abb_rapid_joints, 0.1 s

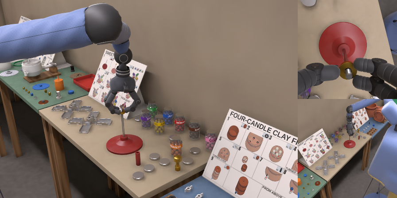R joints 107 45 -118 108 -70 12 -5, 715 -270 170, -7 6 -100, -92 39 9, 20, tips 0 -23 158, 15 19 160, -15 19 159. Torso joints 750. Base. Camera -6 -1582 899, 50 76 -41, 82 -57 -5
MoveAbsJ [107.2,44.7,-118.4,108.0,-69.9,11.7,-5.1], vmax, fine, tool0;
g_MoveTo 19.5;
Set_thumb [0.0,-23.0,158.4];
Set_index [15.2,18.6,159.9];
Set_middle [-15.2,19.5,159.4];
Set_torso [750.2];
Set_base [0.0,0.0,0.0];

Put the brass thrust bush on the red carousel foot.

MoveAbsJ [106.2,45.0,-118.4,107.7,-69.0,11.3,-5.7], vmax, fine, tool0;
g_MoveTo 4.8;
Set_thumb [0.0,-20.0,157.5];
Set_index [15.2,17.5,158.8];
Set_middle [-15.2,15.9,158.2];
Set_base [0.0,0.2,0.0];
